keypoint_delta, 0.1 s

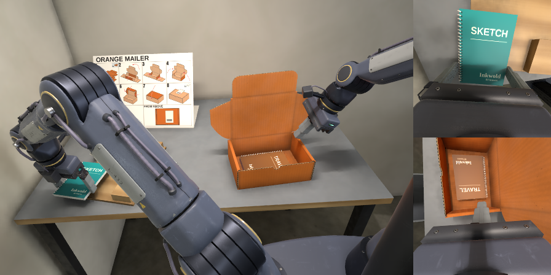R 253 478 669, -45 87 20, -11 -28 95, 0. L -429 550 563, 4 98 17, 97 0 -22, 109. Base. Camera 596, -4 58 82, 100 6 0

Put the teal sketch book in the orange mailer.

R500500500500501496499499504 L502477500492501501511501499 B500500500
